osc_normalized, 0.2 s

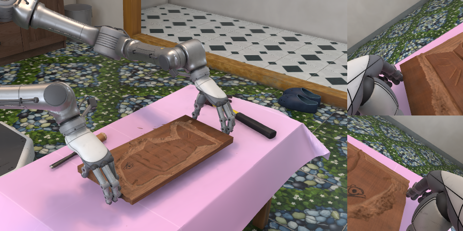R 787 31 52, 2 7 -100, 99 -10 1, 104, tips 8 -12 132, 21 110 135, 6 113 135, -11 113 131. L 819 451 55, 1 -8 -100, -100 -2 -1, 104, tips 9 11 133, 21 -111 134, 6 -113 136, -12 -114 131. Camera 1447 -535 704, -54 70 -47, 78 63 3

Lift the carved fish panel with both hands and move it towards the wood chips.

[0.001, -0.001, 0.064, 0.001, -0.004, -0.007, -1.00, 0.003, 0.006, 0.002, 0.007, 0.003, 0.001, 0.000, 0.000, 0.000, 0.000, 0.000, 0.000, 0.003, -0.001, 0.067, 0.000, 0.000, 0.000, -0.77, 0.000, 0.000, 0.000, 0.006, 0.021, 0.004, 0.000, 0.000, 0.000, 0.000, 0.000, 0.000]
